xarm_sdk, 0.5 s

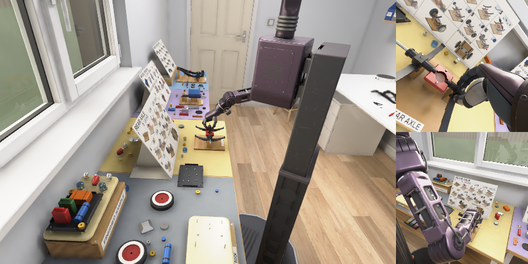R 401 -178 75, 0 -1 -100, 87 49 0, 20, tips 11 24 104, 20 57 105, 5 57 104, -8 36 47, -18 35 42. Base. Camera -147 877 734, 44 -74 -50, -85 -53 3
arm.set_servo_cartesian([400.7, -177.8, 75.4, -179.8, 0.6, 119.2])
arm.set_gripper_position(215)
arm.move_thumb(11.5, 24.0, 104.2)
arm.move_index(19.6, 56.8, 105.0)
arm.move_middle(4.8, 57.1, 104.5)
arm.move_ring(-8.4, 36.0, 47.2)
arm.move_little(-18.2, 34.7, 42.5)
base.move(0.0, 0.0, 0.0)

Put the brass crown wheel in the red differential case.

arm.set_servo_cartesian([402.2, -180.0, 103.2, -179.8, 0.6, 119.2])
arm.set_gripper_position(264)
arm.move_thumb(12.5, 20.6, 104.2)
arm.move_index(19.7, 58.1, 105.0)
arm.move_middle(4.7, 57.3, 104.4)
arm.move_ring(-8.4, 34.5, 51.7)
arm.move_little(-17.8, 33.3, 47.6)
base.move(0.0, -0.1, 0.0)
